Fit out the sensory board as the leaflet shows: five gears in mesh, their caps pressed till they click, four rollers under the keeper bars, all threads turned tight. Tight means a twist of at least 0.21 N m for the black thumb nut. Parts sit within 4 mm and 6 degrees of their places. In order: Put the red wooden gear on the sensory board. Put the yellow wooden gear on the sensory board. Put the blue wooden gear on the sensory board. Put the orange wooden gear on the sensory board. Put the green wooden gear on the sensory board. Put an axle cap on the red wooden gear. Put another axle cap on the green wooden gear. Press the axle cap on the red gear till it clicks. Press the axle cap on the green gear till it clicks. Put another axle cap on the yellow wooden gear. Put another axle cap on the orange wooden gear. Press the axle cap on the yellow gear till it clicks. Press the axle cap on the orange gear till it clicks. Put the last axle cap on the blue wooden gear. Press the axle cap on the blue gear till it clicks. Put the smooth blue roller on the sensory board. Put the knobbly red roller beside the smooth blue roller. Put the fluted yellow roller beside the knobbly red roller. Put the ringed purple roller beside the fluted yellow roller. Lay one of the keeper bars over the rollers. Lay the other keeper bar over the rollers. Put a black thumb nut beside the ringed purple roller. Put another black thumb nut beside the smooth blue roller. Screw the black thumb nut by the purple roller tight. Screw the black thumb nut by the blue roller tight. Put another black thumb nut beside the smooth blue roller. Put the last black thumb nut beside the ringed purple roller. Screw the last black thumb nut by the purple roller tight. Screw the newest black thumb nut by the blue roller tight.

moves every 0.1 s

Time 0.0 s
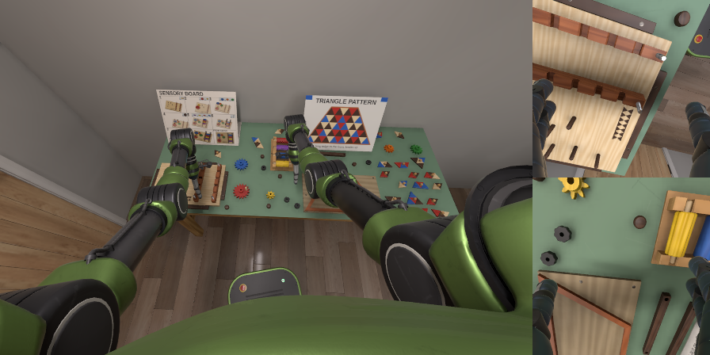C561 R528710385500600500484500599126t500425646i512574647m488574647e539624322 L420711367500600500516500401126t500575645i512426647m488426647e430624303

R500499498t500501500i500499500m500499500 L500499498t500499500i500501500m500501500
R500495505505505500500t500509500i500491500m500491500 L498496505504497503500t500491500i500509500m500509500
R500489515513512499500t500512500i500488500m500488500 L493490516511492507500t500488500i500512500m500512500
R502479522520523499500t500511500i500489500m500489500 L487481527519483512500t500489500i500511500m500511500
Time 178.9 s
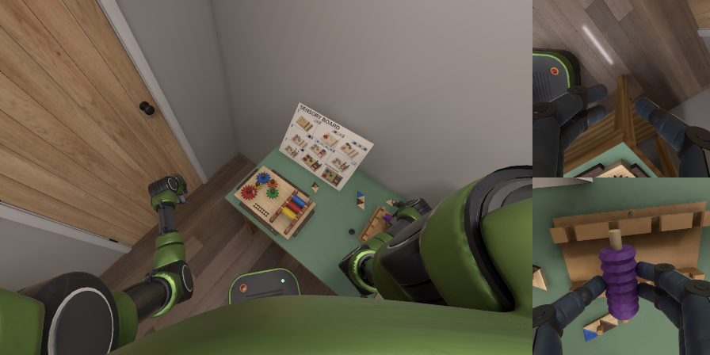C561 R641727326496600495435493425027t500477644i512521646m488521646e563650267 L401723354500600500487500599027t500522645i512478646m488478646e434649257

hold
hold
R500499499
R492498499500496500500
R477498500499489501500t500514496i500488496m500489496
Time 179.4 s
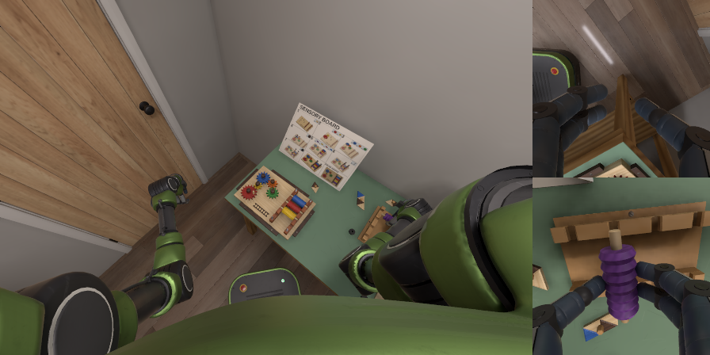C561 R641727326496600494435493424027t500477644i512521646m488521646e563650267 L401723354500600500487500599027t500522645i512478646m488478646e433649257

R456499501498477502500
R437499502496464502500
R426499502494453502500
R423499502493446502500
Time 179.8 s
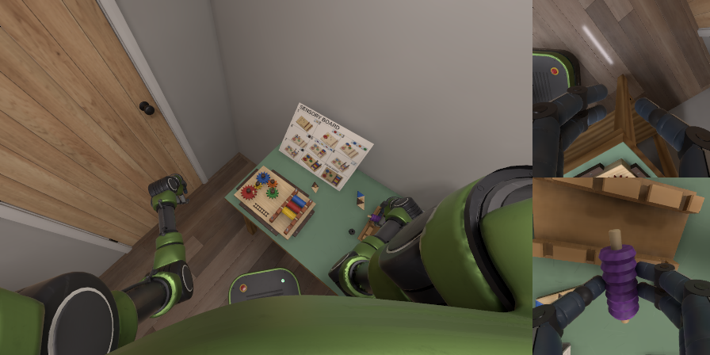C561 R623727326497599489466488407027t500477645i512521646m488521646e554651261 L401723354500600500487500599027t500522645i512478646m488478646e433649257

R425499502492442502500
R428500502492441501500
R431500503492440499500
R433500502493440498500
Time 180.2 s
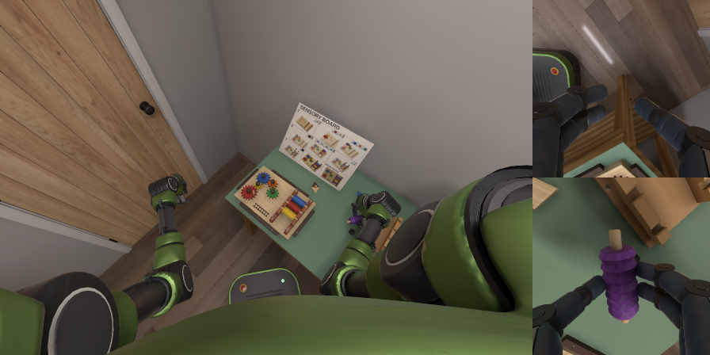C561 R599727327508598480531478408027t500477645i512521646m488521646e548651255 L401723354500600500487500599027t500522645i512478646m488478646e434649257

R435500501493440497500
R436500500494440496500
R436500500495440495500
R435500500496440494500
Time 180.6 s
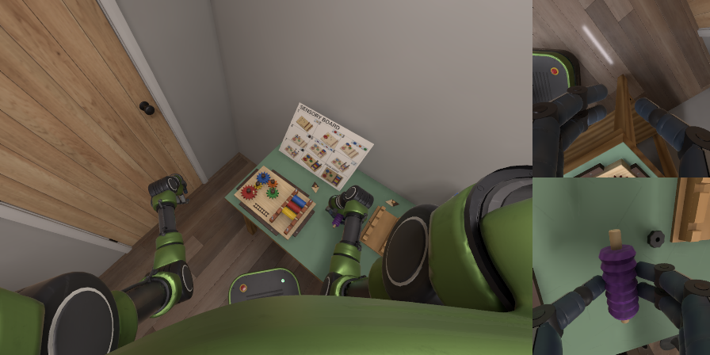C561 R577727328527595485582469451027t500477645i512521646m488521646e546651249 L401723354500600500487500599027t500522645i512478646m488478646e434649257

R434500499497441493500
R433501499499441493500
R429501499500441493500
R425501500502440493500
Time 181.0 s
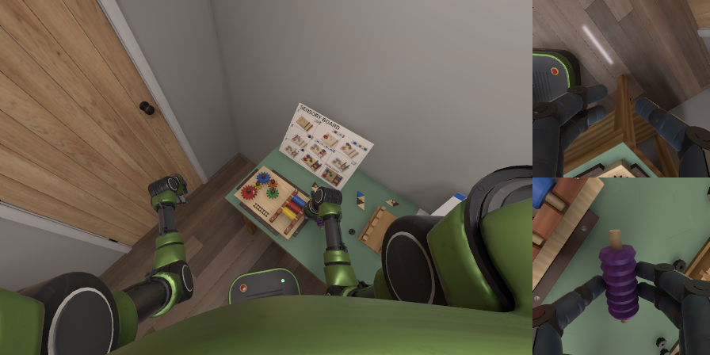C561 R555727329539592507591460514027t500477645i512521646m488521646e550650243 L401723354500600500487500599027t500522645i512478646m488478646e434649257

R423502499503444494500
R422503499503449495500
R429505500503461496500
R439507501502476498500
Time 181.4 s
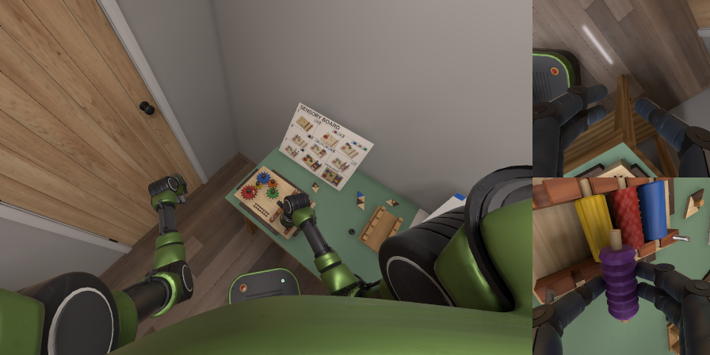C561 R529728330534588533563453561027t500477645i512521646m488521646e555650245 L401723354500600500487500599027t500522645i512478646m488478646e434649257

R457507501501489500500
R475505500500496501500
hold
R498500499
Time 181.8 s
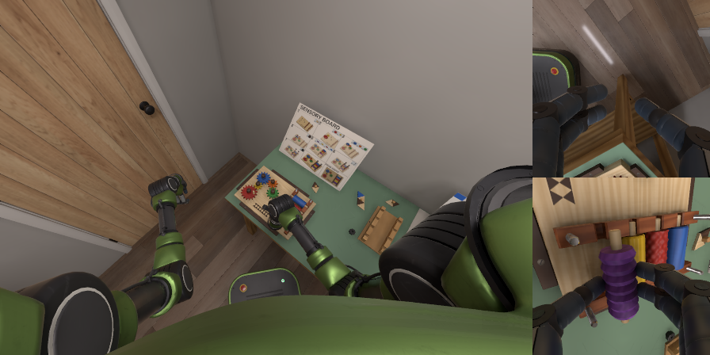C561 R518730330531588537557452567027t500477645i512521646m488521646e555651250 L401723354500600500487500599027t500522645i512478646m488478646e434649257

hold
hold
R501506500
R501512501500501500500
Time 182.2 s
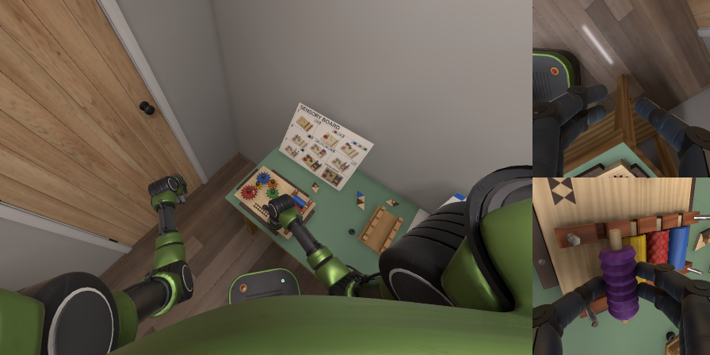C561 R518730330531588537557452567027t500477645i512521646m488521646e554651250 L401723354500600500487500599027t500522645i512478646m488478646e434649257

R501516501
R500516500
R500514499
R500511499
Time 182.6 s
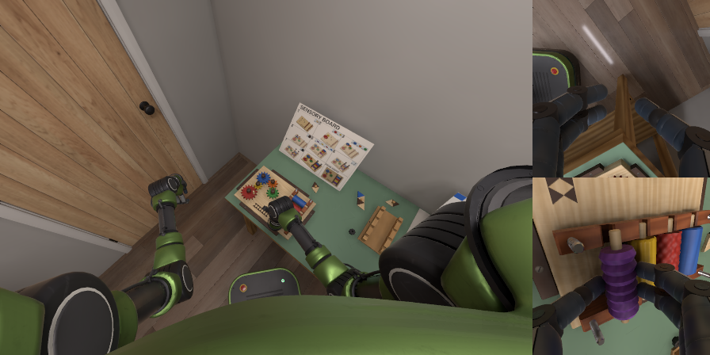C561 R518736330531588536557452567027t500477645i512521646m488521646e553651251 L401723354500600500487500599027t500522645i512478646m488478646e434649257

R500511500
R500511500
R500509499
hold
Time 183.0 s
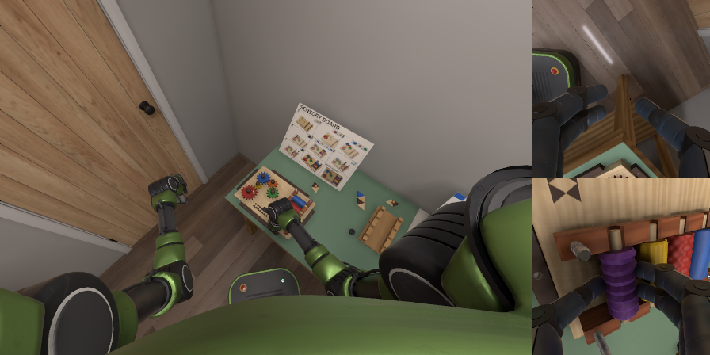C561 R518740331531588536557452566027t500477645i512521646m488521646e552651253 L401723354500600500487500599027t500522645i512478646m488478646e434649257

hold
R501500499
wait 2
Rt500507498i500494498m500494498 L499499502
Rt500499500i500499500m500499500 L498499506
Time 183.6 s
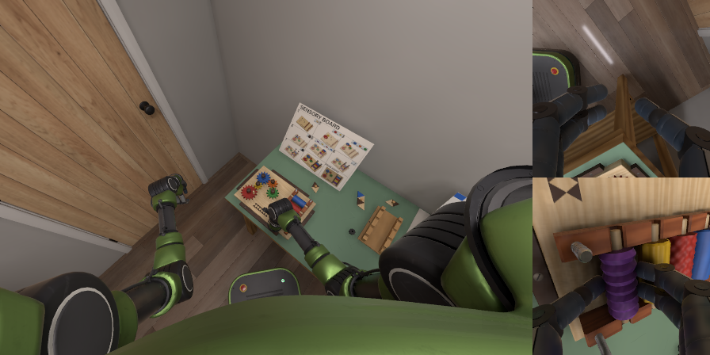C561 R518740330531588536557452566028t500477645i512521646m488521646e552651253 L401723354500600500487500599027t500522645i512478646m488478646e434649257

Rt500498500i500501500m500501500 L498499506
Rt500498500i500502500m500502500
hold
hold
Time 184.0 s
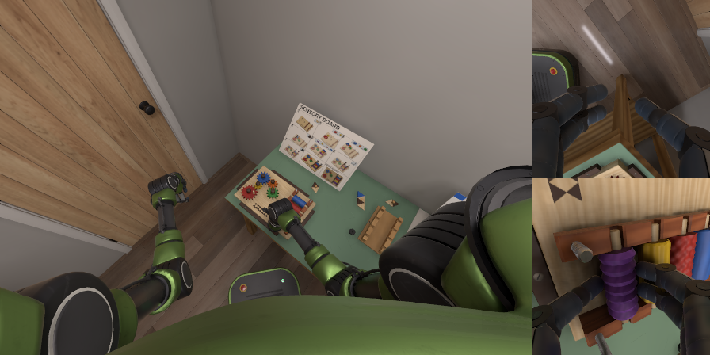C561 R518740330531588536557452567032t500474645i512523646m488523646e552651253 L401723356500600500487500599027t500522645i512478646m488478646e433649259

hold
R500498499m500501500
R497486495
R495470492500502500500i500502500
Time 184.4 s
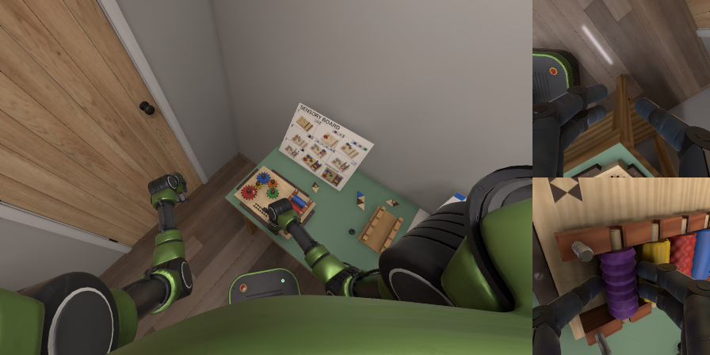C561 R518739330531588536557452567032t500474645i512523646m488524646e553651253 L401723356500600500487500599027t500522645i512478646m488478646e433649259

R500449494499514502500m500501500
R509436500497527504500t500503500i500498500m500498500
R524433508496542507500t500502500
R536440515495552509500t500509497i500491498m500492498
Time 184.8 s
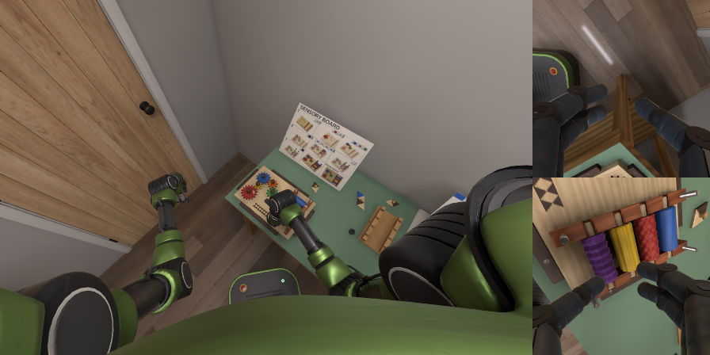C561 R520720329535590526574456551030t500476645i512523646m488523646e554651249 L401723356500600500487500599027t500522645i512478646m488478646e433649259

R547455520496557510500t500501500i500499500m500499500
R553469522497559511500t500509498i500493498m500494499
R556482522499559511500t500497502i500503501m500502501
R557488521501559510500t500502500i500498500m500498500
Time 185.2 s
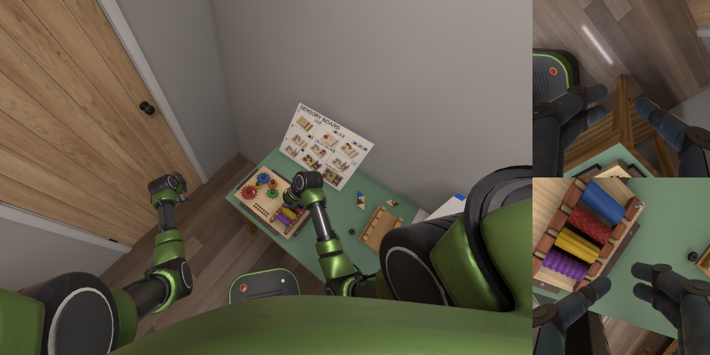C561 R536708336531595498595469494019t500482644i512518645m488518645e551651250 L401723356500600500487500599027t500522645i512478646m488478646e433649259

R557493521504559510500t500495502i500504501m500503501
R558496520506559509500t500497501
R558500520507560508500
R559502520508560507500
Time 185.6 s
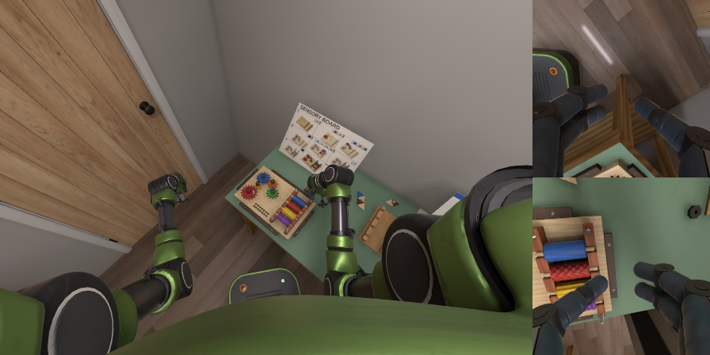C561 R555706343513598487571482432026t500478645i512521646m488521646e549651252 L400723355500600500487500599027t500522645i512478646m488478646e433649259

R561506521510559505500
R563510522511558503500
R563522522511555501500
R558532520510550499500
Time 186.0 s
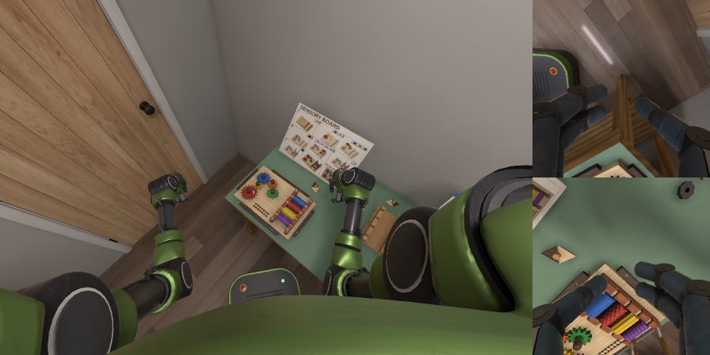C561 R575710350499600493512493401027t500477645i512521646m488521646e549651255 L400723356500600500487500599027t500522645i512478646m488478646e433649259

R545540515507536498500
R530539510505522498500
R516528505
hold
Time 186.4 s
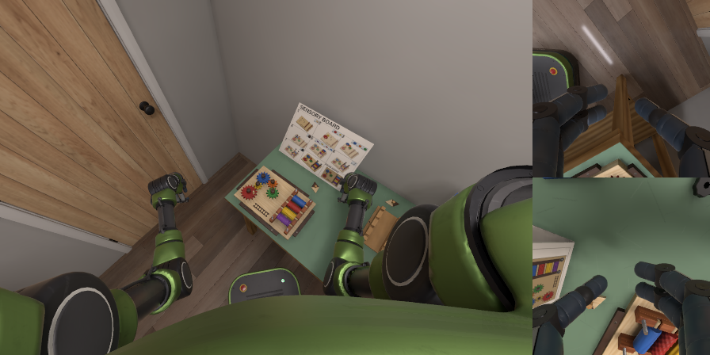C561 R587722355498600500479499402027t500477645i512521646m488521646e550651259 L400723355500600500487500599027t500522645i512478646m488478646e433649259

hold
hold
hold
hold
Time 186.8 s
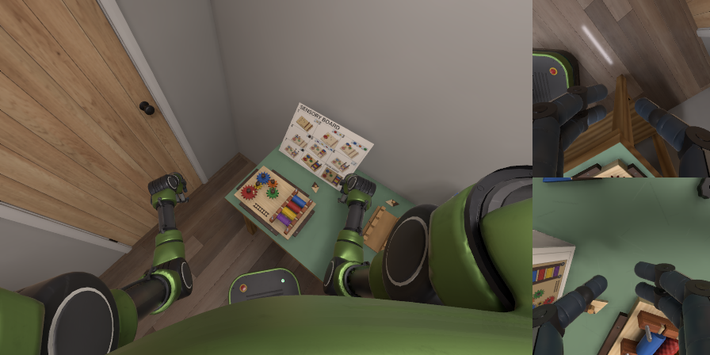C561 R588723355499600500479500402027t500477645i512521646m488521646e551651259 L400723355500600500487500599027t500522645i512478646m488478646e433649259

hold
B499497498
B496492495
B493486490
B491480485
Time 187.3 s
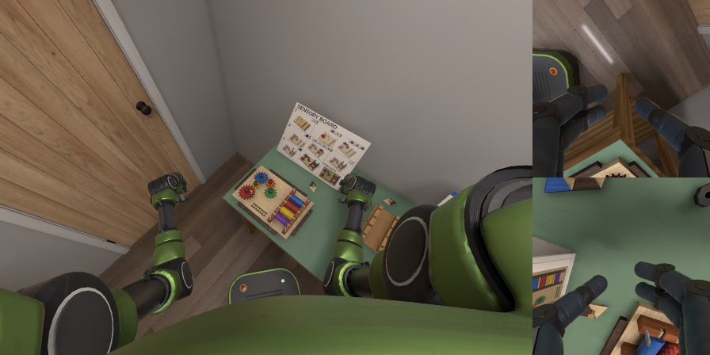C561 R589723354500600500479500402027t500477645i512521646m488521646e552651259 L401723355500600500487500599027t500522645i512478646m488478646e435649258

B488475481
B485469477
B483464473
B481459469
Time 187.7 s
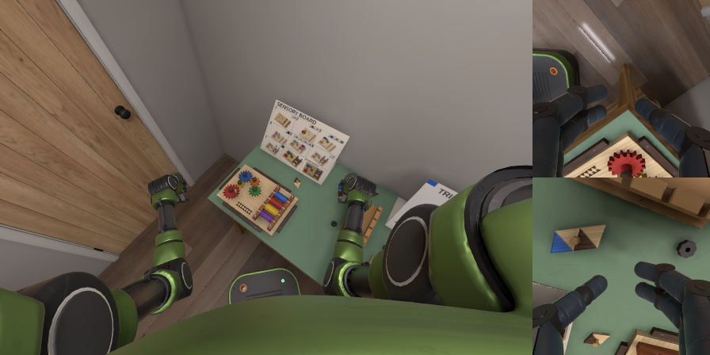C561 R588723355500600500479500402027t500477645i512521646m488521646e551651259 L401723355500600500487500599027t500522645i512478646m488478646e434649258

B478455466
B475450463
B474446460
B472443457
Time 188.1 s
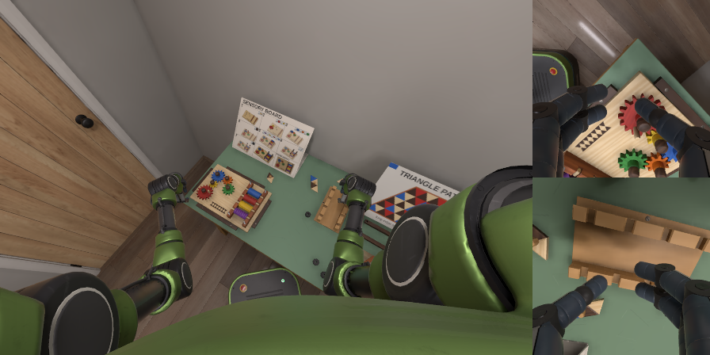C561 R588723354500600500479500402027t500477645i512521646m488521646e551651259 L401723355500600500487500599027t500522645i512478646m488478646e434649258

B470440454
B468437452
B467435451
B466434450
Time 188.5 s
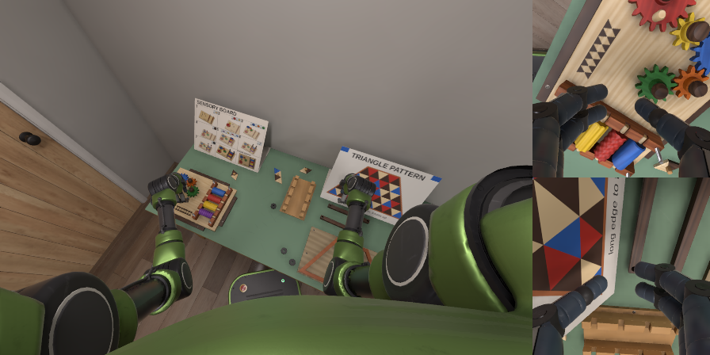C561 R588723354500600500479500402027t500477645i512521646m488521646e551651259 L401723355500600500487500599027t500522645i512478646m488478646e433649258

B466432449
B465431448
B465431447
B465431447
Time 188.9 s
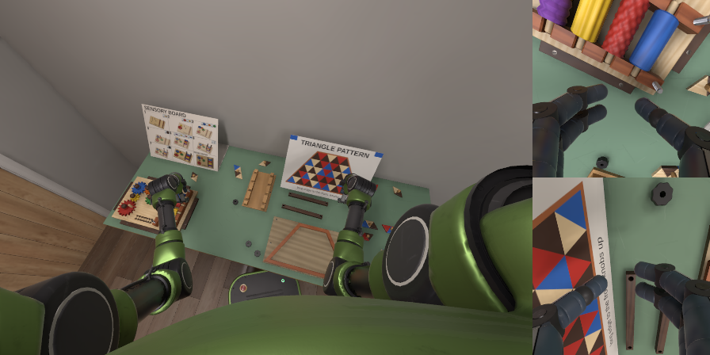C561 R588723354499600500479500402027t500477645i512521646m488521646e550651259 L400723355500600500487500599027t500522645i512478646m488478646e433649258

B465432448
B466433450
B467435451
B468437452
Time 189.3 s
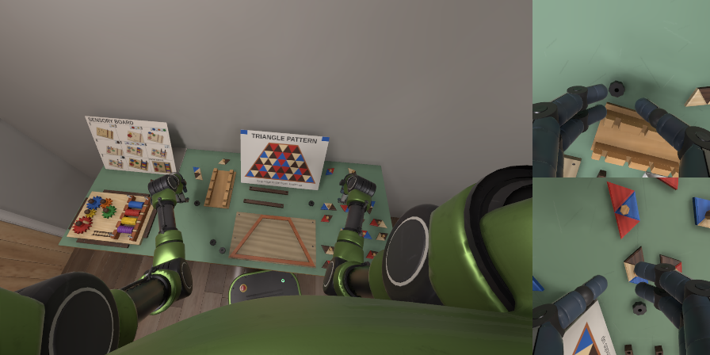C561 R587723355499600500479500402027t500477645i512521646m488521646e550651259 L400723355500600500487500599027t500522645i512478646m488478646e432649258

B469439454
B471442456
B474446459
R499499499 B476450462
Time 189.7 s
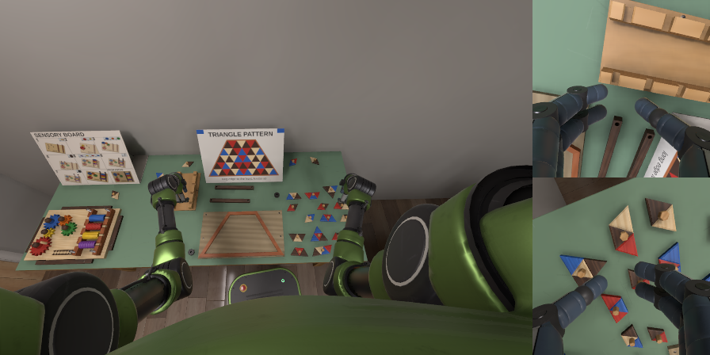C561 R587724355499600500479500402027t500477645i512521646m488521646e550651259 L400722355500600500487500599027t500522645i512478646m488478646e432649259

B478453465
B479458469
B482463472
B485468476
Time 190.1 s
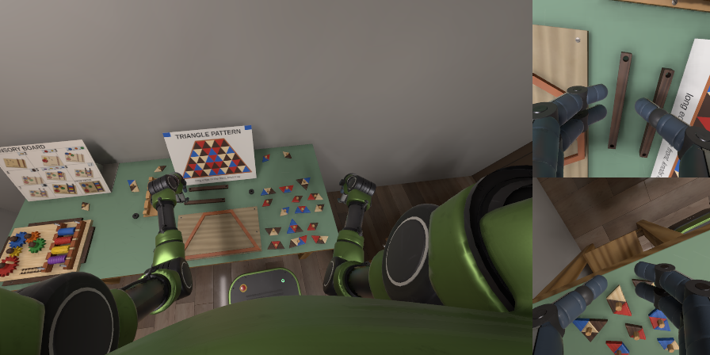C561 R587724355499600500479500402027t500477645i512521646m488521646e549651259 L400722355500600500487500599027t500522645i512478646m488478646e432649259

B488473480
B490479485
B493485489
B495491493
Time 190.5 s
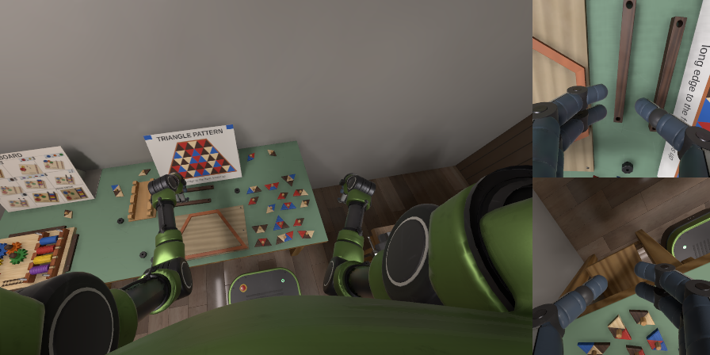C561 R587724355499600500479500402027t500477645i512521646m488521646e549651260 L400722356500600500487500599027t500522645i512478646m488478646e432649259

hold
hold
hold
hold
